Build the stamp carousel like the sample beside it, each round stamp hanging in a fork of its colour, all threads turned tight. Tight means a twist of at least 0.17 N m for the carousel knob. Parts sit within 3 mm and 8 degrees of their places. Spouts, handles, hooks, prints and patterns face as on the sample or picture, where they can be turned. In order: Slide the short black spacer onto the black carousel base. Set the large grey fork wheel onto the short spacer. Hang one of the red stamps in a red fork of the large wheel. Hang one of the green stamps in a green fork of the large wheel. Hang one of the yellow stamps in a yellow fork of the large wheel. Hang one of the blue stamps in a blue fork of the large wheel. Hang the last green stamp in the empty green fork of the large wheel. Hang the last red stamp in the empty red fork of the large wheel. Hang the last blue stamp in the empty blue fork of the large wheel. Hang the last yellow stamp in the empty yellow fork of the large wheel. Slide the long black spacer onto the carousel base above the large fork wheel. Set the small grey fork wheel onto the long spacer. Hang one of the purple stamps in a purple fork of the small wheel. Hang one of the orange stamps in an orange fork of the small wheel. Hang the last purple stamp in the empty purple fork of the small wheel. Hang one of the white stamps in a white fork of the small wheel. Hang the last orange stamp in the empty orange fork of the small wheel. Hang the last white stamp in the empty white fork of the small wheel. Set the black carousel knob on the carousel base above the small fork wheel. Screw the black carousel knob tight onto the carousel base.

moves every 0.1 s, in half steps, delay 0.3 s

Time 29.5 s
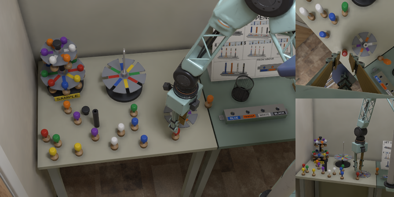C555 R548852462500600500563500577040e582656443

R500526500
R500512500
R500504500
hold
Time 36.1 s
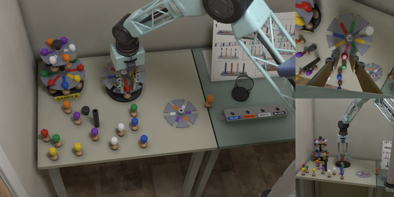C555 R495848507500600500594500533041e565680462

R511500476500476500500
R513508467500470500500
R517514460500466500500
R519516456500464500500
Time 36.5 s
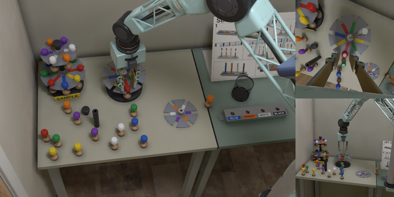C555 R496844505500600500591500541041e567676459

R519516456500464500500
R519516459498466499500
R516514464498470499500
R511510473498478499500
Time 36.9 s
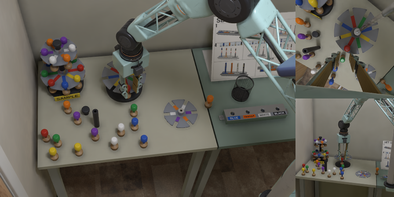C555 R499846498500600500581500559041e567674456

R509508482498486499500
R505506491
hold
R500500500500500500500
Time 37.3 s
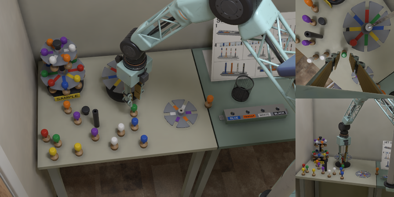C555 R502849490500600500565500576041e567673453

hold
hold
R500510500
R500522500
R500536500
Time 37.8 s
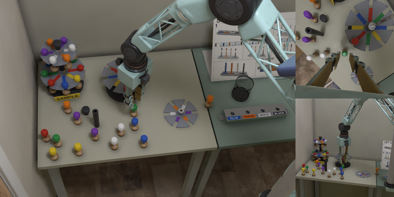C555 R503850490500600500564500577041e567673453

R500540500
R500534500
R500526500
R500512500
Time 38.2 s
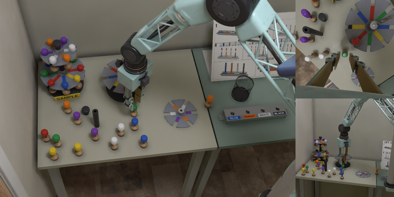C555 R503855490500600500564500577041e564677454

hold
hold
R500500500500500500485
hold
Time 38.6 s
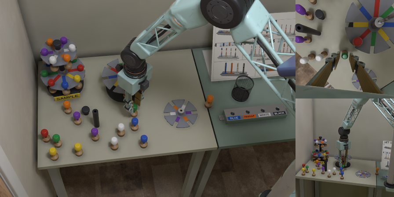C555 R503859490500600500564500577042e562679455

hold
hold
hold
hold
R500498500
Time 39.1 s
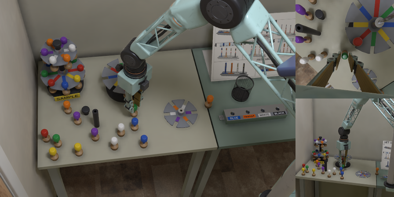C555 R503859490500600500564500577028e562679455

R500488500
R502478501
R508474512
R517476526
R531474548
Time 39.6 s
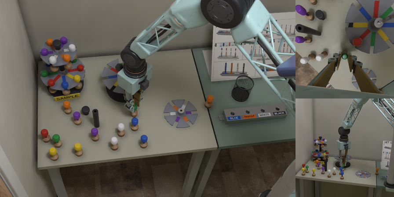C555 R503858490500600500564500577028e563678455

R543468562
R546466567
R543470565
R535480553
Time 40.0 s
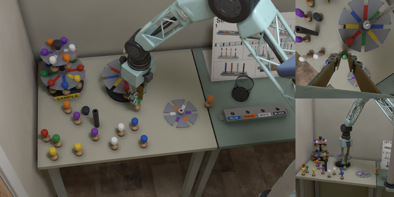C555 R508851498500600500564500577028e570674459

R525486535
R512492517
hold
hold
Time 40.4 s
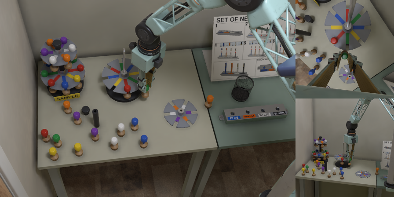C555 R516847509499600499564501577028e576671464

hold
R487500510
R474500520
R462502526
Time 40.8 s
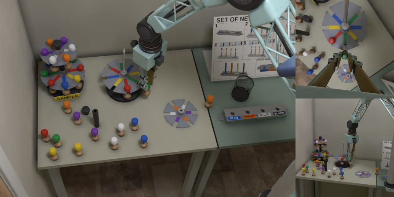C555 R516846510500600500564500577028e577671464

R463504521
R468504515500504500500
R478500505502508501500
R484500495502512501500
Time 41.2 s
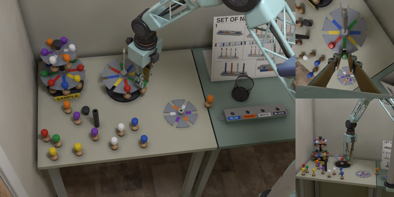C555 R511846514500600500564500577028e575674466

R487502487502516501500
R487502484502516501500
R488500486500516503500
R487500487499518502500
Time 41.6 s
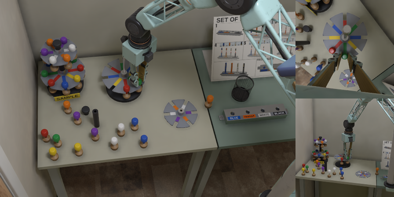C555 R506847514501600500570500571028e571677466

R486502489499518502500
R484502488500518500500
R486502489500518500500
R485502490500516500500
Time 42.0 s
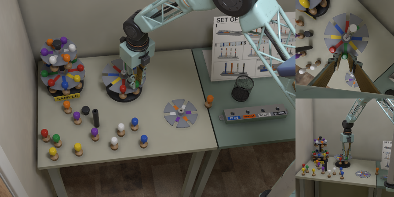C555 R503847511500600500578500562028e570677464

R485500490499516502500
R482500491499516502500
R483500492500518500500
R482502494500518500500
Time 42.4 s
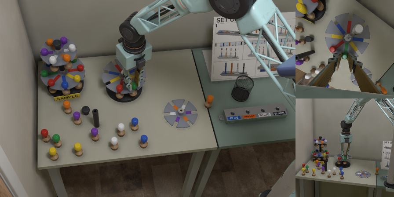C555 R500847509500600500585500552028e568678463

R482500494500518500500
R484500495500516500500
R484502495500514500500
R491504498499510502500
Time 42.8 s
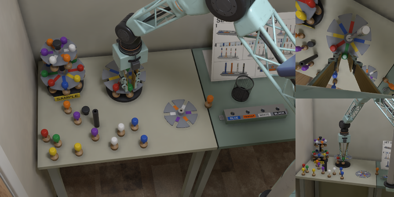C555 R497847508500600500591500542028e567679462

R500506500500506500513
hold
R501502498
hold
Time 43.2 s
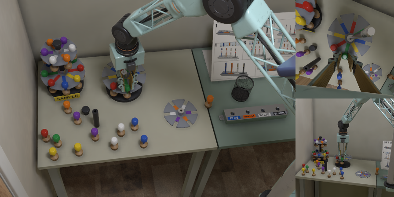C555 R495848507500600500594500533028e565680462

hold
hold
hold
hold
R500484500
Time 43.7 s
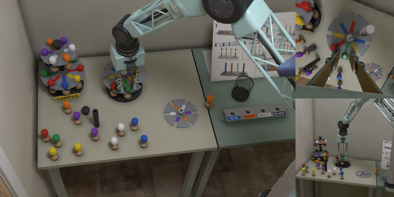C555 R495848507500600500594500533041e565680462

R498472499
R495470493499498502500
R487482484500496500500
R475490465500492500500
R459492442500486500500
R446494424500482500500
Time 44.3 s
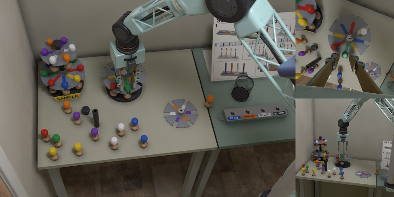C555 R495844507500600500594500534042e566678460

R436496411500482500500
R432496405500482500500
R432496405500480500500
R433498404499480502500
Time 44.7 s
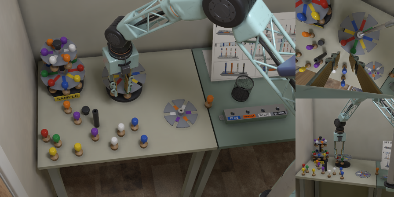C555 R487842496500600500591500542041e563677453

R432500403499480502500
R432500405499480502500
R432502405497480500500
R432506405496478502500
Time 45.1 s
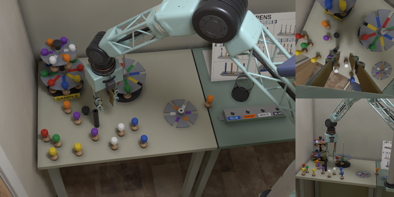C555 R471841474501600501583499555041e553680438

R431512407498478503500
R439520413498478503500
R447528425499480502500
R464532451499484502500
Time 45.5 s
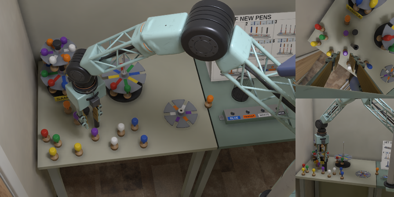C555 R459842456501600501575499566041e547684429

R481534475498490503500
R495522493
hold
hold
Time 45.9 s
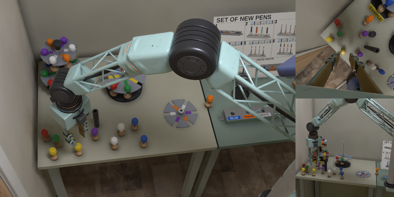C555 R448847441502600501565498576041e539692420

hold
R500512503
R500524503
R500536503
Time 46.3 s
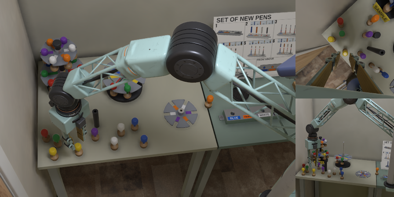C555 R447849440500600500564500577041e538693421

R499538502
R499534502
R500526500
R500514500
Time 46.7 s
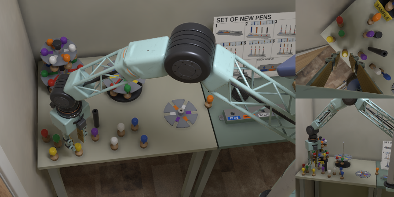C555 R447855440500600500564500577041e536697421

R500504500
hold
R500498500502500501485
hold
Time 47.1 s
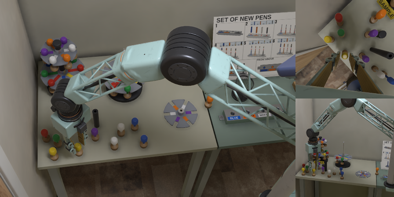C555 R447859440500600500564500577041e535699422

hold
R500500500
R500498500
R500482500
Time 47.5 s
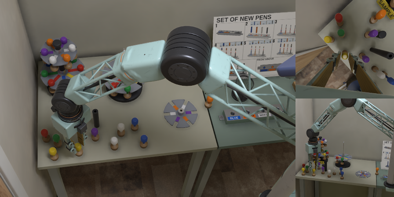C555 R447859440500600500564500577030e535698421

R502464501500500500497
R505438504
R510422510
R526416525
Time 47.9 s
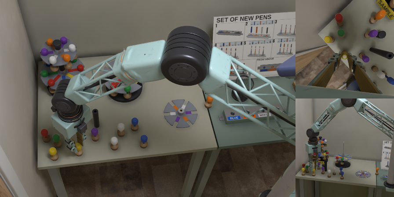C555 R447858440500600500564500577028e536698421

R543424542
R558444559
R566462568
R576484575
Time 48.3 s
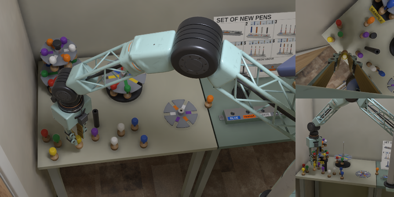C555 R451842444499600501564500577028e545684423

R577496576
R576506578
R576514578
R576516575
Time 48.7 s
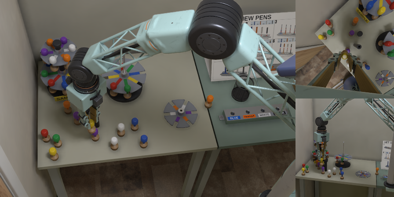C555 R465835458498600500564501577028e555675431

R576518575
R576518575
R574520577
R576518575
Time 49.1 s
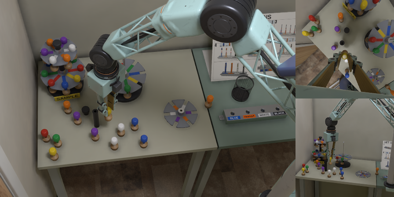C555 R480837474498600500564501577028e562672441

R576518575
R576518575
R574516574
R569516570
